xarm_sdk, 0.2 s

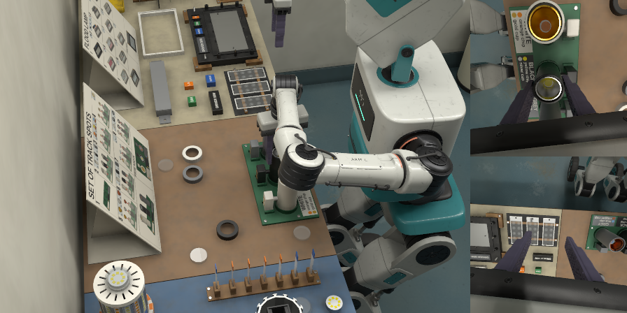R 309 -370 267, 0 0 -100, 0 100 0, 66. L 341 -31 102, 0 0 -100, 98 18 0, 54. Base. Camera 571 1162 1422, -6 -67 -74, -100 9 0
right.set_servo_cartesian([309.5, -369.8, 266.6, 179.9, 0.2, 179.8])
right.set_gripper_position(440)
left.set_servo_cartesian([340.8, -31.5, 102.3, 179.9, -0.1, 100.4])
left.set_gripper_position(360)
base.move(0.0, 0.0, 0.0)

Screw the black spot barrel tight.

right.set_servo_cartesian([309.8, -369.7, 266.3, 179.9, 0.2, 179.8])
left.set_servo_cartesian([339.8, -31.8, 101.3, 179.9, -0.1, 100.9])
left.set_gripper_position(427)
